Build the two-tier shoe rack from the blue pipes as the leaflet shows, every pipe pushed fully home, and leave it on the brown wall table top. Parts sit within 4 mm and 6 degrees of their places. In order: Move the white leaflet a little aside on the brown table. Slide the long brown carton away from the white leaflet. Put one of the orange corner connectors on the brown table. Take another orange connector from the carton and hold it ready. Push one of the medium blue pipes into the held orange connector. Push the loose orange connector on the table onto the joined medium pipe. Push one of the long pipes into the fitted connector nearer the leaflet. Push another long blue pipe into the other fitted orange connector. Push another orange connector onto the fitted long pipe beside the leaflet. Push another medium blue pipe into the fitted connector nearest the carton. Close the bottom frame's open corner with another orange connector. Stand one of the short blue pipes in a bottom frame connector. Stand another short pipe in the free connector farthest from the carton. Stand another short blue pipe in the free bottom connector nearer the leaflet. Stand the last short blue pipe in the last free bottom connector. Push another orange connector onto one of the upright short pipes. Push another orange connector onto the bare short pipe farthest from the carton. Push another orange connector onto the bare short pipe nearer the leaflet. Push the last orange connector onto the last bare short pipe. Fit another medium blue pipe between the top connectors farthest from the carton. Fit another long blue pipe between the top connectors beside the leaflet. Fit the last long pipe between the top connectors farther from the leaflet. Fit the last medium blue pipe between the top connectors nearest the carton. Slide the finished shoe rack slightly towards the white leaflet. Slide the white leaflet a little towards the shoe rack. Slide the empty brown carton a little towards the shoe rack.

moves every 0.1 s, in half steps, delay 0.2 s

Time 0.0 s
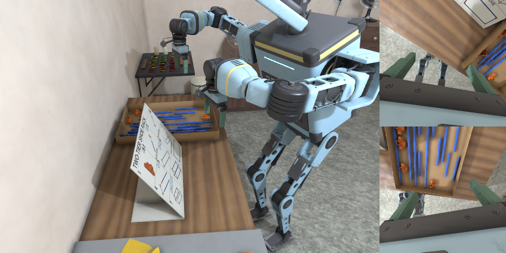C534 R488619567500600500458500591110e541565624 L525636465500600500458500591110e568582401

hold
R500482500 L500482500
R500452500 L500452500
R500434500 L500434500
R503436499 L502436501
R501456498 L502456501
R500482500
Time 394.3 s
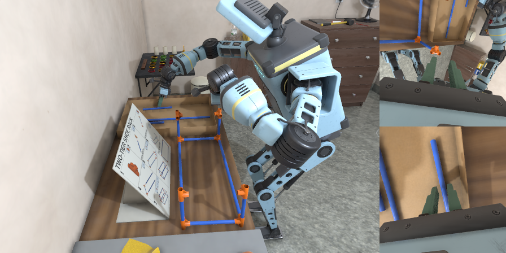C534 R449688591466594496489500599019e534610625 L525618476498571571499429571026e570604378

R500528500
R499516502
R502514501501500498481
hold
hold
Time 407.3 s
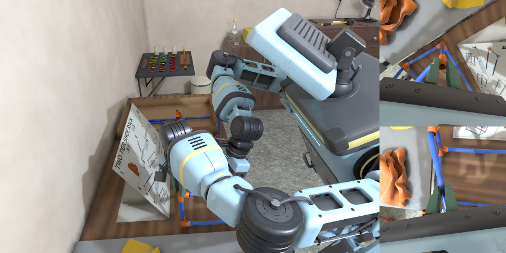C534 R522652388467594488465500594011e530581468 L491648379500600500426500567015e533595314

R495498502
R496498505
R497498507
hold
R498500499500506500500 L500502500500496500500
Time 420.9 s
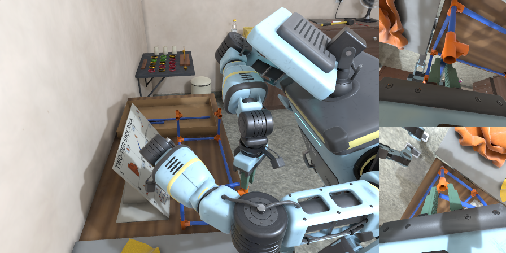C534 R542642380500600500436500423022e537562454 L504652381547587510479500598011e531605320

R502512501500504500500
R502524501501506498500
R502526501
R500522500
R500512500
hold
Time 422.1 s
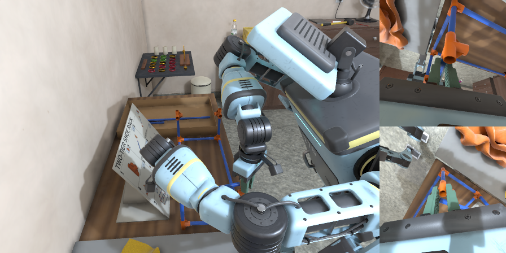C534 R543648380501600500434501425015e536565452 L504652381548587510479500598011e531605320

hold
R503500499499500502500 L498500499
R506500500499500504500 L496500499
R508500501500500506500 L496500499
R509500499500500506500 L496500500
R513500501500500506500 L494500500
R514500501500500506500 L493500497500502500500
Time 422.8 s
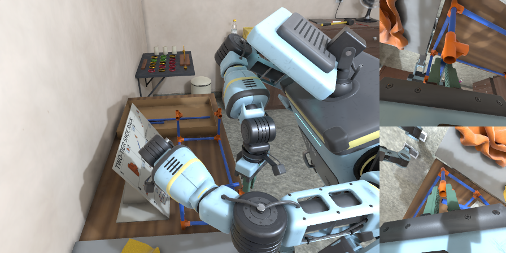C534 R544648380497600500434498425015e537563452 L503652381548587510479500598011e531605320

L495498496500510500500
L500498496500516500500
L501500496499520502500
L501502496499520502500e498484512
R502500501 L501500496500512500500
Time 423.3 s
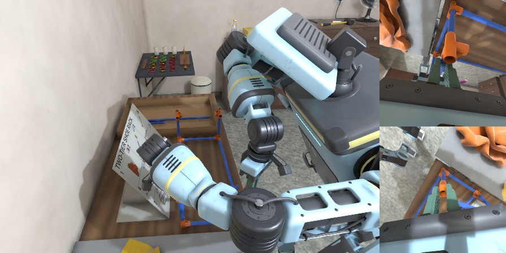C534 R546648381494600500434496425015e538561451 L502652380548588505489500599011e531604323

hold
hold
hold
R498500499499512502500
R498500499499524502500 L499500502500498500500
R498500499500526500500 L499500502500496500500
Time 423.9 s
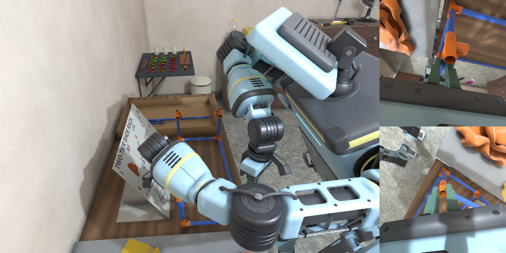C534 R546648381494600500434496425015e538561451 L503652380548588503495500600011e530602323

R496500499500526500500 L499500502501496498500
R496500499500526500500
R498500499500524500500 L500500500500498500500
R496500500500516500500
R494500500499506497500
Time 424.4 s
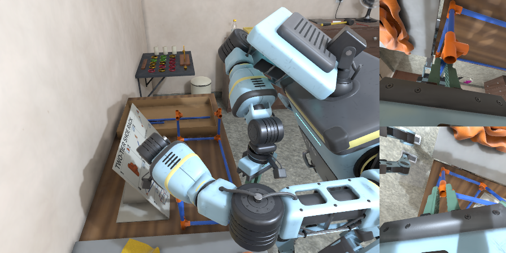C534 R545648380493600501417495445015e540559449 L502652380549587504492500600011e530602323

R494500500500500496500
R494500500
R496500500501500498500 L500500500500502500500
L501500498500504500500
L501500498500506500500
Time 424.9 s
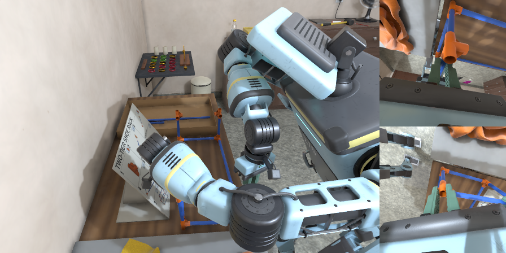C534 R544648380495600501414497448015e539560449 L502652380548587504492500600011e530602323

R498500499500498500500
R498500499500488500500 L501500498500504500500
R499500502501478498500
R499500502501474498500 L501500498498504499500
R497500501503474499500 L500500500498504499500e500486504
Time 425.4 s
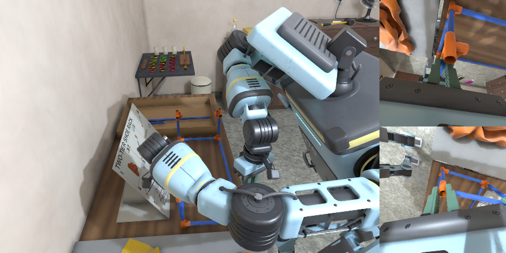C534 R544648380496600501416497445015e539561450 L502652380548588503495499600011e530602324

R497500501502474501500 L500500500500504500500e502482501
R500500500500478500500 Le499488502
R500500500500488500500
R500500500500496500500
hold
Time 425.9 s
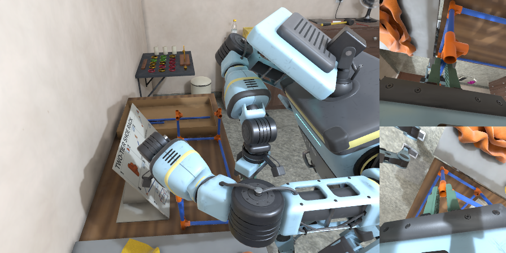C534 R543648380497600501433499426015e537563451 L502652380548587501497500600011e530600324

hold
R498502499501500498500
R496502500
R496500500500500496500
R496500500
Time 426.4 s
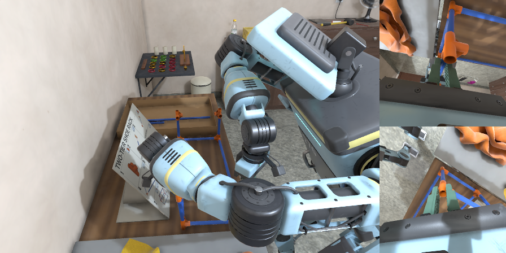C534 R543648380497600501433499426015e537564451 L502652380548588501498500600011e530600324

R496500500 L500500500500500500500
hold
hold
hold
R498500499501500498500
R496500499 L502500501
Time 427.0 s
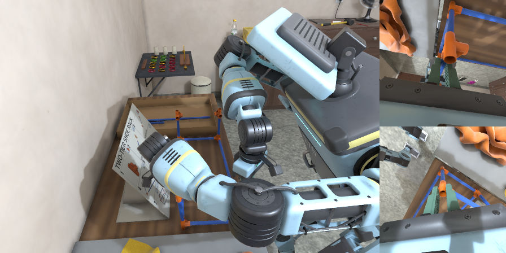C534 R542648380499600501433500426015e536565452 L502652380548588501497500600011e530600324

L504500500
L506498500
L506498500
hold
L502500501
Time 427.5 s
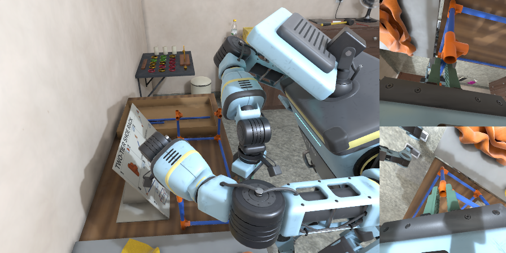C534 R542648380500600501433501426015e536565452 L504652380548588501497500600011e530600323

hold
L502500501
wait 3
R498498499500500500510 L499500497500500500511
R498498499500500500508
R500498500
hold
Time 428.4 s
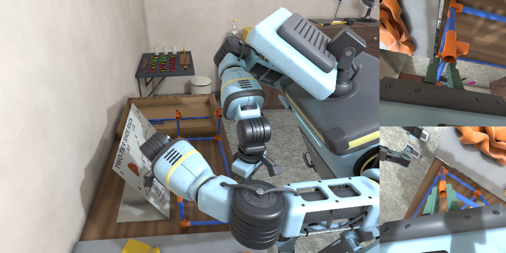C534 R542647380500600502433501426025e536565452 L504652379548588501498500600022e531600323

R499496502 L500498500
R499478504 L500484500
R498462512499498502496 L500468500
R486474542500494504500 L502462501
R474496572500490506500 L501468503
